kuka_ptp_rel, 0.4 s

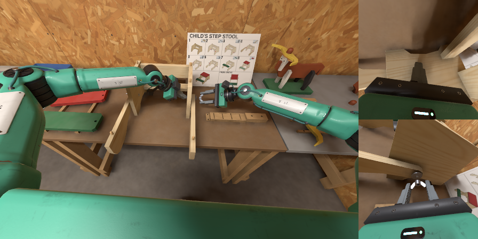R joints 74 47 -88 96 -59 26 94, 662 -86 74, 30 84 -46, 85 -1 53, 39. L joints 89 34 -99 96 -87 38 142, 662 16 79, 27 -62 -74, 94 0 34, 0. Torso joints 601. Base. Camera 132 5 537, 63 4 -77, 6 -100 0

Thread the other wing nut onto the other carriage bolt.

R: GRIP(29.3)
